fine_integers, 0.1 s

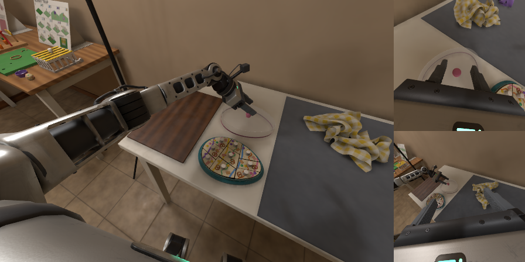R 325 -406 385, 75 49 -44, 54 -84 0, 110. L 613 -46 89, 19 -77 -61, -97 -24 0, 56. Base. Head 17 49. Camera 114 22 476, 62 19 -76, 29 -96 0
32531,-40568,38493,-23421,-6886,-14568,11000,61335,-4574,8942,19064,-14885,9338,5572,0,0,0,2944,8601

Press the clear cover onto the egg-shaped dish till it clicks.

32541,-40553,38494,-23418,-6887,-14570,11000,61443,-4655,8159,19089,-14821,9393,5572,0,0,-1,2932,8596
